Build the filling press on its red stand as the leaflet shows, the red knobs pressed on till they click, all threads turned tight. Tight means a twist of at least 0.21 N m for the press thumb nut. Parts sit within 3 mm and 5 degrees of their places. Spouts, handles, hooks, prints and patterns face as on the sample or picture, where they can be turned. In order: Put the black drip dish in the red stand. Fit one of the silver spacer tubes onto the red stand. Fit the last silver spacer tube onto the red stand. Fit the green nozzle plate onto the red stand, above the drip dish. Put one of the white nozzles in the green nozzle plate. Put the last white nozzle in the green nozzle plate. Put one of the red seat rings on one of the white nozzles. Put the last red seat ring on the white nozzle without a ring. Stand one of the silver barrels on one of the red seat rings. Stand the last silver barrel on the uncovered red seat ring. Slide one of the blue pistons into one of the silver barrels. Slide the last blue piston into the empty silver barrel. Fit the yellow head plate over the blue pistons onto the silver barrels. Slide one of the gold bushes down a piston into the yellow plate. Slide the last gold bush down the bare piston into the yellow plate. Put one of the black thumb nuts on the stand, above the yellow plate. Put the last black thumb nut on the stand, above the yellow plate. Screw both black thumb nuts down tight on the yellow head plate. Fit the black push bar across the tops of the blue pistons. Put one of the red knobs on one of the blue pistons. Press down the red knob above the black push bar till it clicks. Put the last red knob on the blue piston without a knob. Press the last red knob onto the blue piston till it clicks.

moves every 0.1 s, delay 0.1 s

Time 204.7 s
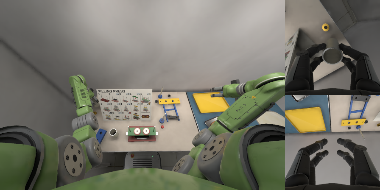C556 R615621334499587550400500499024t518480647i518520647m482520646r482480647e571616264 L394680355499600500423499563031t519523646i518476646m482476646r482525646e429622287

R497499500 L498487500
L499469497
L500452494501501500500
L501442491500503500500
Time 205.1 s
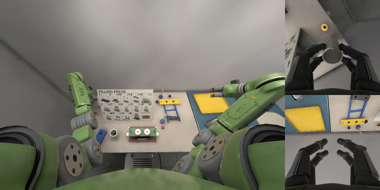C556 R616620333499587550400500499024t518480647i518520647m482520646r482480647e573616262 L395669353500600500423499564031t519523646i518476646m482476646r482525646e430618285

L502437488500504500500
L505439486499505500500
L516447480499508500500
L529457475499510499500
